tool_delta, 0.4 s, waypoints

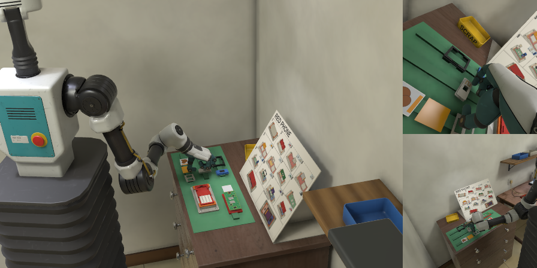R -62 1176 1706, 1 100 1, 98 -1 21, 27, tips 16 18 107, 16 76 108, 6 44 74, -10 40 66, -22 39 59. Base. Camera 1196, -3 51 86, 100 5 0

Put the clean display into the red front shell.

R383565503500499501499t500500500i500500500m500500500r500500500l500500500 B500500500
